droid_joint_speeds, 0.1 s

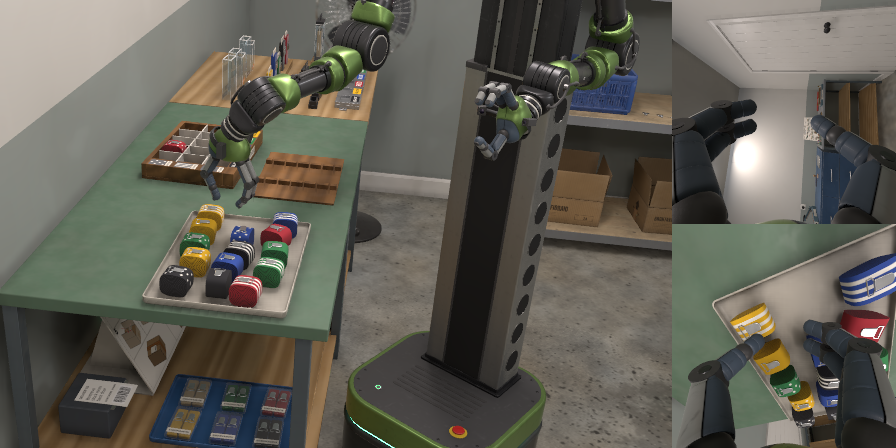R joints -4 23 64 -39 -78 -101, 625 -249 89, -1 1 -100, -34 94 1, 43, tips 0 -31 145, 12 29 147, -12 29 146. L joints 3 -41 136 2 -35 -9, 441 221 349, 99 -6 16, 17 11 -98, 55, tips 0 37 135, 12 -35 135, -12 -36 136. Torso joints 817. Base. Camera 1756 951 845, -70 -56 -44, -65 76 7

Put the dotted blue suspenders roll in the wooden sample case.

[-0.29, 0.35, -0.65, -0.05, 0.30, 0.12, 0.66, 0.000, 0.000, 0.000, 0.000, 0.000, 0.000, 0.000, 0.000, 0.000, -0.01, 0.00, 0.00, -0.01, 0.00, 0.01, 0.56, 0.000, 0.000, 0.000, 0.000, 0.000, 0.000, 0.000, 0.000, 0.000, 0.000, 0.000, 0.000, 0.00]
